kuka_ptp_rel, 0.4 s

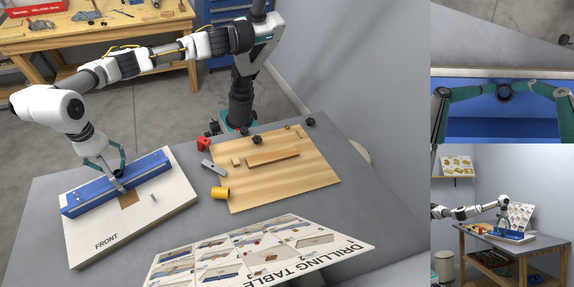R joints 132 85 -97 59 -98 108 80, 479 -712 62, 0 1 -100, 30 95 1, 66, tips 0 -18 200, 19 13 200, -66 40 199. Torso joints 163. Base. Camera 914 -512 654, -57 20 -79, 36 93 -2

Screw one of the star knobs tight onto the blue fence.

GRIP(124.6)
SET_thumb({thumb_x 0.0, thumb_y -39.1, thumb_z 0.5})
SET_index({index_x 29.4, index_y 15.6, index_z 0.5})
SET_middle({middle_x -15.8, middle_y 8.7, middle_z 0.2})
